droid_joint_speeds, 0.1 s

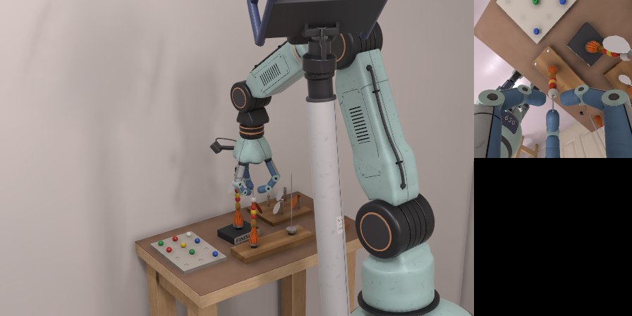R joints -5 9 110 -1 54 81, 417 34 172, 0 -1 -100, 25 -97 1, 22, tips 0 -19 132, 16 9 132, -16 9 132. Torso joints 283. Base. Camera -991 1041 937, 77 -53 -36, -57 -82 -2

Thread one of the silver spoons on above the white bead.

[0.22, 0.02, -0.38, 0.04, 0.34, -0.57, 0.85, 0.000, 0.000, 0.000, 0.000, 0.000, 0.000, 0.000, 0.000, 0.000, 0.000, 0.000, 0.000, 0.00]
